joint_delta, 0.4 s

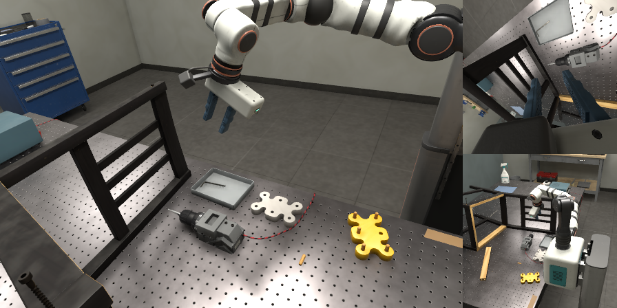R joints -3 104 69 -99 82 -11, 363 -582 298, 4 -42 -91, 15 90 -41, 40. Torso joints 811. Camera 876 -182 627, -68 -47 -56, -51 86 -10

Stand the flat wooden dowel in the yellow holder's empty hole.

R508488529494486507500
